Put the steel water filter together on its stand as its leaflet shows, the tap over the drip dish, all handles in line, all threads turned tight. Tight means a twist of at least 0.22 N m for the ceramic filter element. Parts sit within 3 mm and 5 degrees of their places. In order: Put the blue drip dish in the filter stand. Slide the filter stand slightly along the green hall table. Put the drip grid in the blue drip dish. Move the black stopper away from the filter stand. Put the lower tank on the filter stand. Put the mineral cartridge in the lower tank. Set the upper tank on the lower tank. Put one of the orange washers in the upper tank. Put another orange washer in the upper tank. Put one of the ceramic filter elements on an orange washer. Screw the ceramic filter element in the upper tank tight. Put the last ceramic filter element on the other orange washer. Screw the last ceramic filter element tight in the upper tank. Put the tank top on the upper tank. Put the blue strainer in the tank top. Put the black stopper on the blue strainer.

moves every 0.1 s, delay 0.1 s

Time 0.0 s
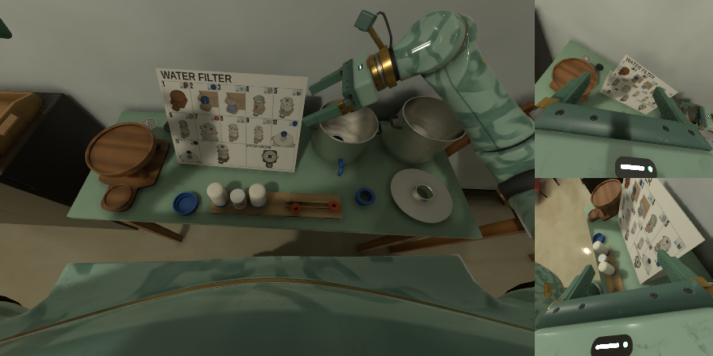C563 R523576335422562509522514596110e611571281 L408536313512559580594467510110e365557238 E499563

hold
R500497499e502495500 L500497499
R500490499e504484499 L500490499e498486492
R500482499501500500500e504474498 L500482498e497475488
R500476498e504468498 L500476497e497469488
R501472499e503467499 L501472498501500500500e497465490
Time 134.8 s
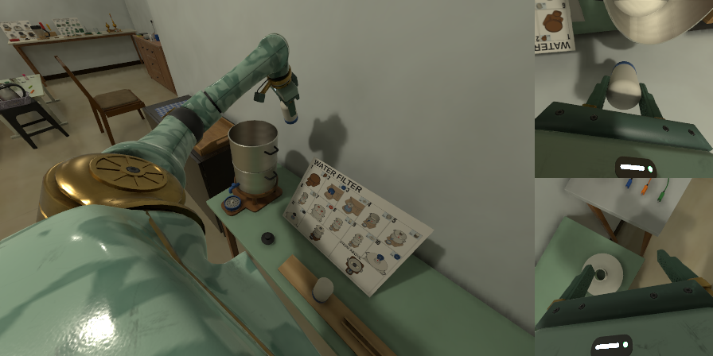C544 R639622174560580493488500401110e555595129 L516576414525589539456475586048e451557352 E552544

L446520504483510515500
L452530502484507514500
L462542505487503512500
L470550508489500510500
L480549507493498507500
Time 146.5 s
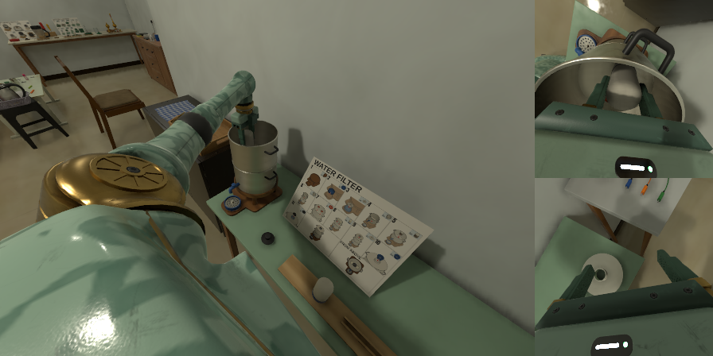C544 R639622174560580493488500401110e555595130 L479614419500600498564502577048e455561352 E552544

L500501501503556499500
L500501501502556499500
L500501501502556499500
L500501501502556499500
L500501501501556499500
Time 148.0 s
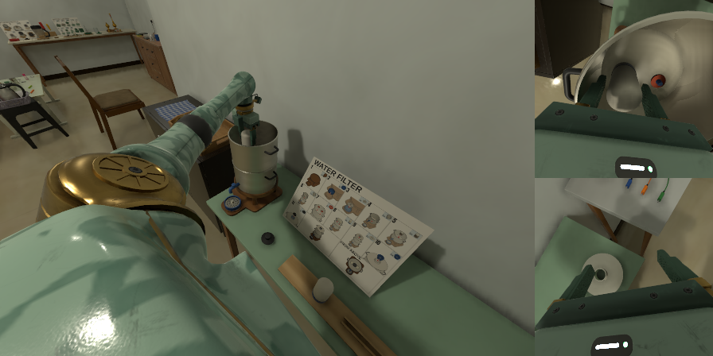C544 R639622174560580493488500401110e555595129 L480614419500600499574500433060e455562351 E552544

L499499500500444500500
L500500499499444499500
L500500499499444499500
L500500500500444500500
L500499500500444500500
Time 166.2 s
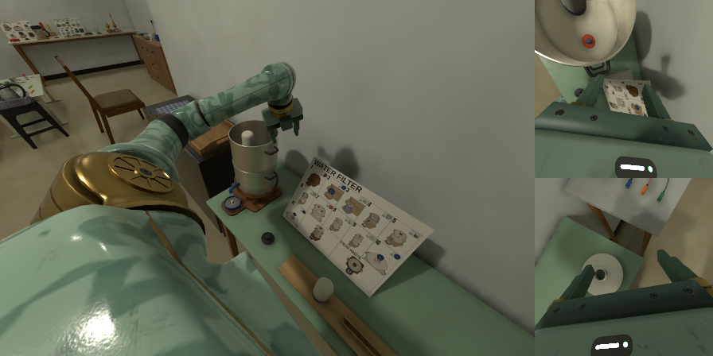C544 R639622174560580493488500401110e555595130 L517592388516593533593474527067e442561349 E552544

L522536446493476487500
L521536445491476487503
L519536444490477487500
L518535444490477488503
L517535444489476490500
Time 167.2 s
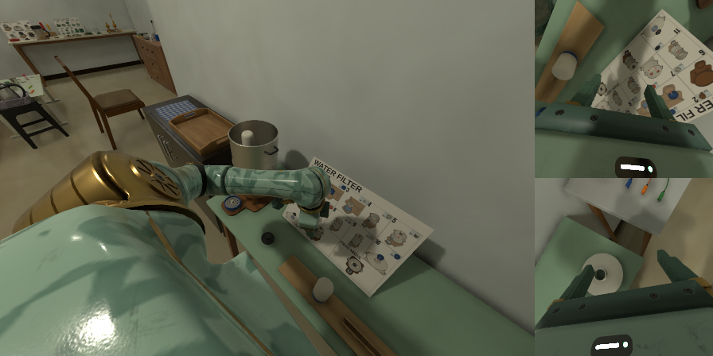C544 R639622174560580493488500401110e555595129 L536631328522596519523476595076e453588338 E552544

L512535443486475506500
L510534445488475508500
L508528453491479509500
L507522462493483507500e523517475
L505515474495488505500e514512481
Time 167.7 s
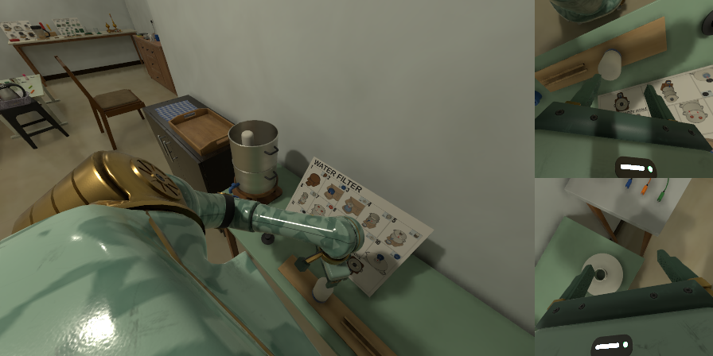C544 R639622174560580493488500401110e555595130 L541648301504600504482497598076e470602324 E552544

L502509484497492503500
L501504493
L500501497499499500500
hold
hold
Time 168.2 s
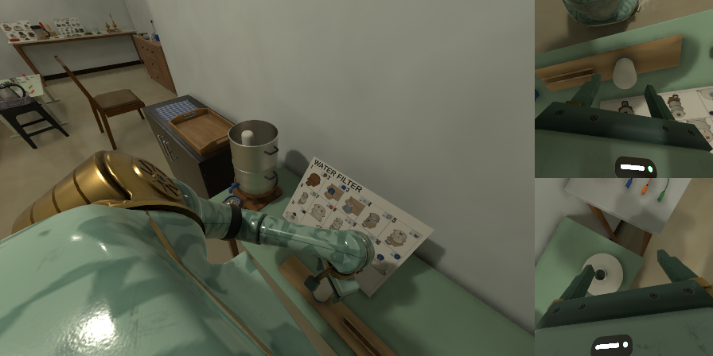C544 R639622174560580493488500401110e555595129 L543651294500600500472500596076e475605318 E552544

hold
L500506501
L500513501
L500520501
L500525501
L500526501
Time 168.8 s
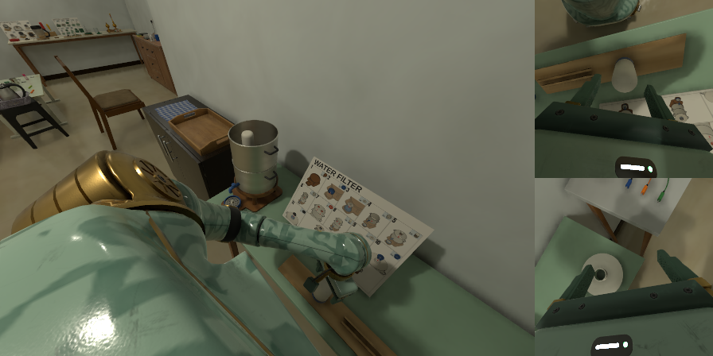C544 R639622174560580493488500401110e555595129 L543656294500600500472500596076e474606316 E552544

L500523500
L500517500500501499500
L500510500500501499460
L500504500500500500460
L500501500500499500460
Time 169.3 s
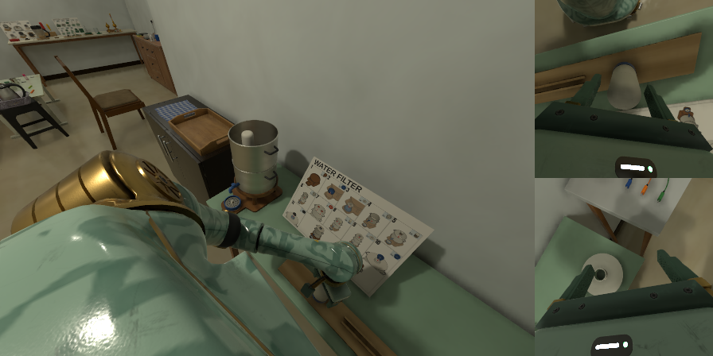C544 R639622174560580493488500401110e555595129 L543667295500600500473500596072e473608314 E552544

L500500499500499500460
L500500500500500500490
L500500500500500500490
L500500500500500500490
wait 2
L499492502500499499500
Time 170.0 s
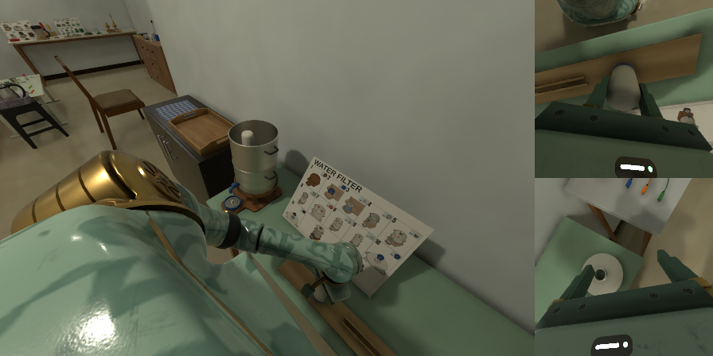C544 R639622174560580493488500401110e555595129 L543667295500600500472500596049e473608314 E552544

L498482506501498497500
L498470520503495492500
L497462534505492486500
L497458546506491483500
L497457551507490482500
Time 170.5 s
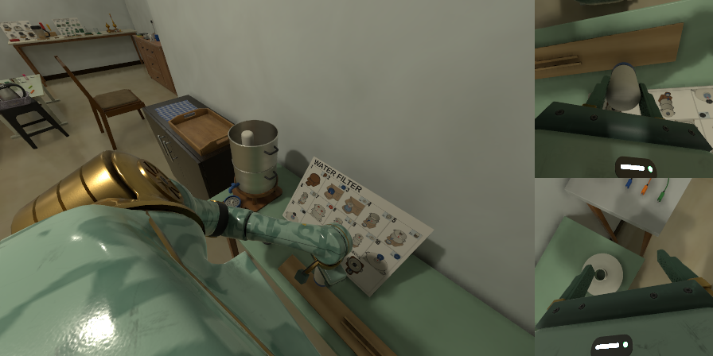C544 R639622174560580493488500401110e555595129 L542654305515599506463500593049e465605320 E552544

L498456553505490483500
L497457553502489486500
L497457552499489490500
L497456551498489492500
L496456550496488494500
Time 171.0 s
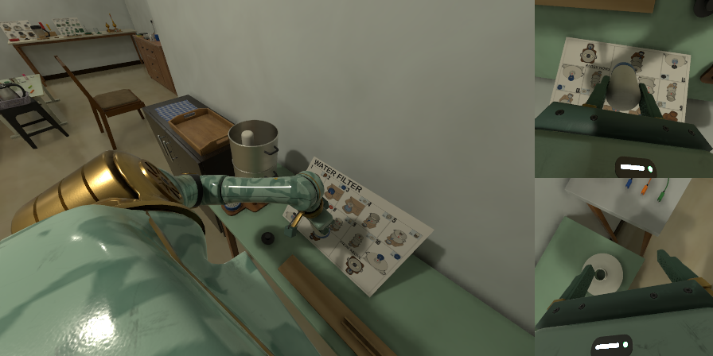C544 R639622174560580493488500401110e555595129 L540631333537592515446508584049e450593333 E552544

L495456550494488496500
L494456550494488496500
L493455549494487496500
L492454548494487495500e498477512
L491454548494486495500
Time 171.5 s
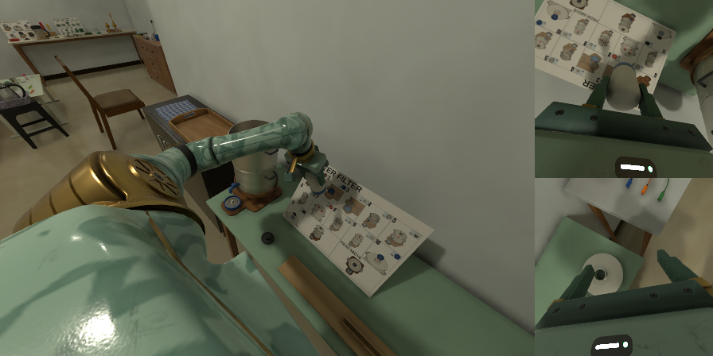C544 R639622174560580493488500401110e555595129 L537607360541590514430521568049e445577343 E552544

L488455548494484495500
L486454547494483496500
L483454546494481497500
L479455544494479499500
L474458541492477501500
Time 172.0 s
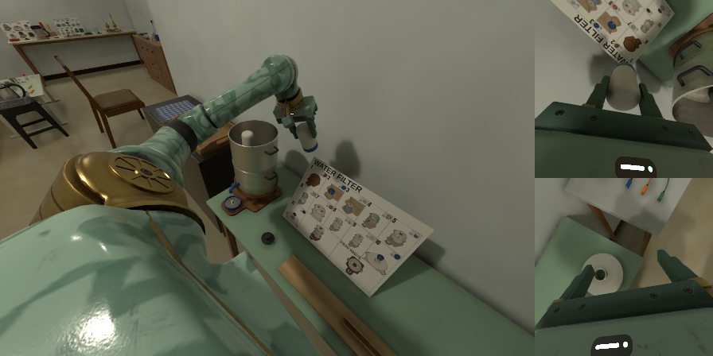C544 R639622174560580493488500401110e555595129 L530583386542589517414533539049e446565349 E552544

L470463539491476504500
L466475536489476506500
L463489532488476508500
L460504528488477509500
L460517523488478510500
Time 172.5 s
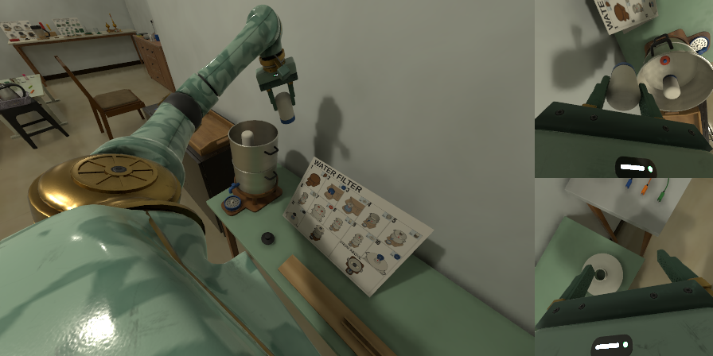C544 R639622174560580493488500401110e555595129 L512570405526596513404527492049e451551353 E552544

L463532514489479510500
L468544505491480510500e495511498
L474551496494483509500
L479551491495487508500
L484546492497491506500
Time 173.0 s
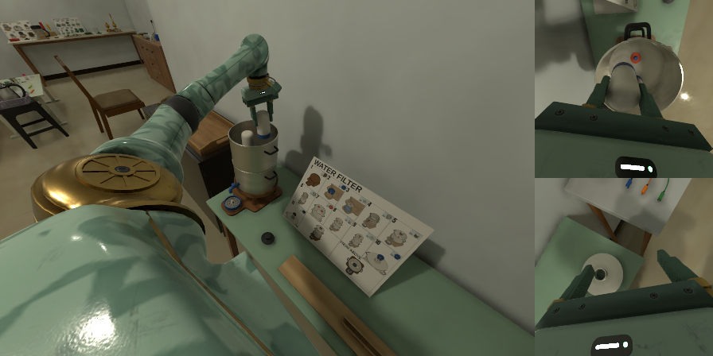C544 R639622174560580493488500401110e555595129 L495591409506600503411506455049e449552353 E552544

L488539495498494504500
L493527498499497503500
L497516499
L499507499500499500500
L499502500
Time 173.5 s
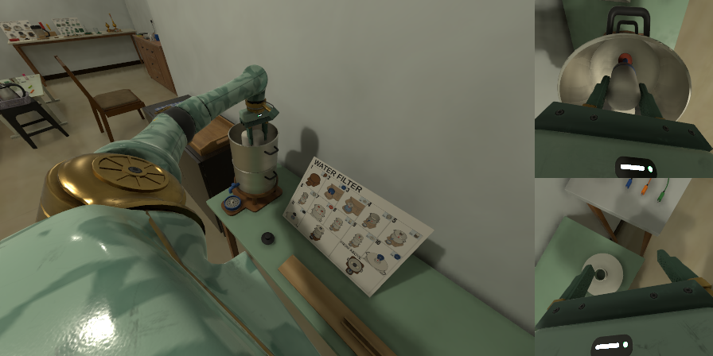C544 R639622174560580493488500401110e555595129 L491607407500600500414500448049e445558351 E552544

L499499500
hold
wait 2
L501500498
L502502497
L503502496
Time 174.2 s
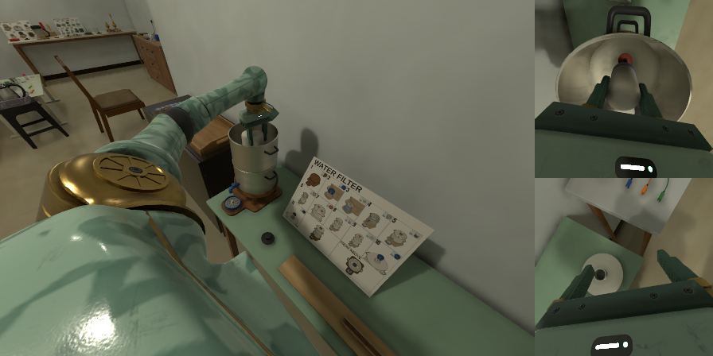C544 R639622174560580493488500401110e555595129 L491607407500600500415500448049e445558351 E552544

L503502495
L502501495
L502501496
L503501496
L503502495
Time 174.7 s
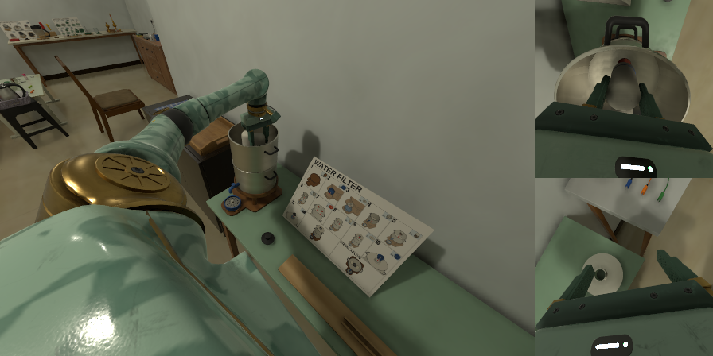C544 R639622174560580493488500401110e555595129 L492609405500600500415500448049e444558350 E552544

L502502495
L502502496
L502502497
L501503498
L500504499
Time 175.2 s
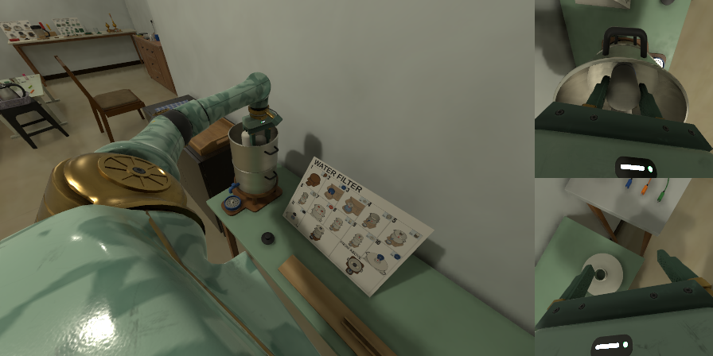C544 R639622174560580493488500401110e555595129 L493610403500600500415500448049e444559350 E552544

L500505500
L500505500
L500504500
L500503500
hold
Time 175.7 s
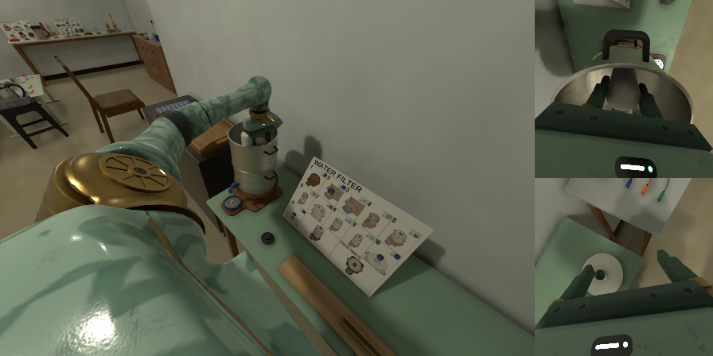C544 R639622174560580493488500401110e555595130 L493613403500600500415500448049e444560350 E552544

L500500500500500500500
hold
hold
hold
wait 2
L499502500500508500500
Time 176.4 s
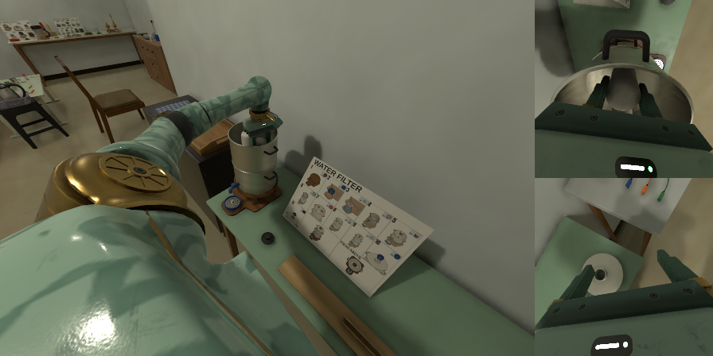C544 R639622174560580493488500401110e555595129 L494613403500600500415500448049e444560350 E552544

L499504500501519500500
L500504500501534500500
L500504500501546500500
L500504500501553500500
L501504500501554500500
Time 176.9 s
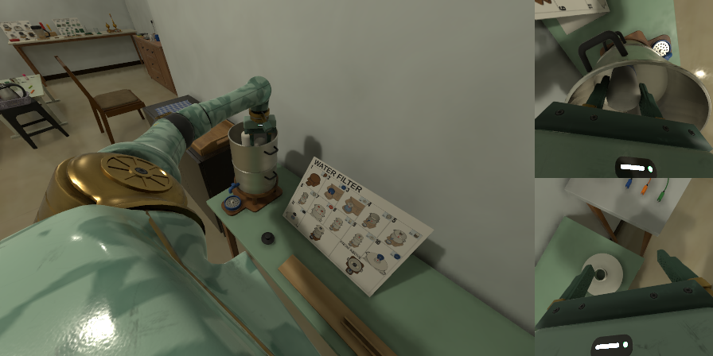C544 R639622174560580493488500401110e555595130 L493613403500600499400500501049e444561350 E552544

L501504500501555500500
L501504500501555500500
L502504500501555500500
L502503500501554500500
L502503500501554500500
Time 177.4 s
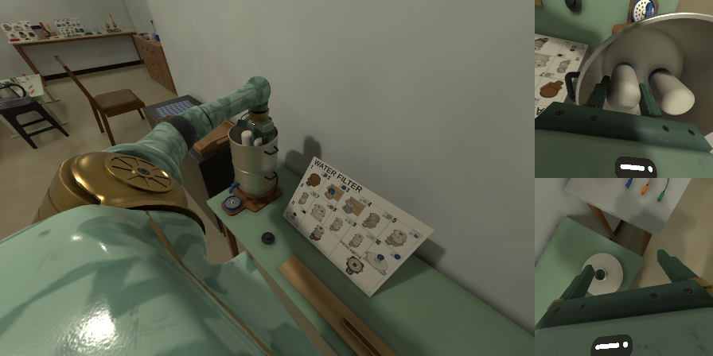C544 R639622174560580493488500401110e555595130 L493613403500600499447501585049e445563350 E552544

L502503499501555500500
L502503499502555500500
L503503499502554500500
L502503499502554500500e502509497
L501503499501555500500
